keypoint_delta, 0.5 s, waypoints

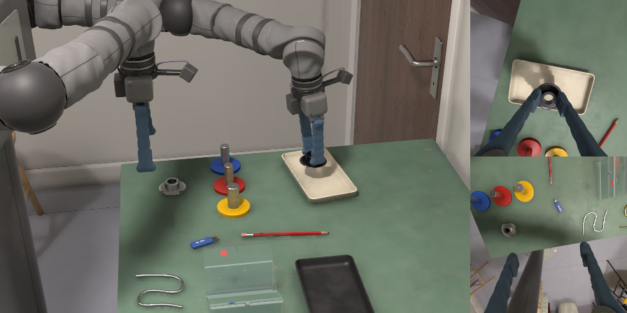R -191 737 1290, 0 100 0, 9 0 -100, 124. L 146 870 1481, 10 99 4, 29 1 -96, 31. Camera 936, -2 51 86, 100 3 0

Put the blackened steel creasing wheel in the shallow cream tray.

R500500500500500500500500500 L508513497494500530511500471
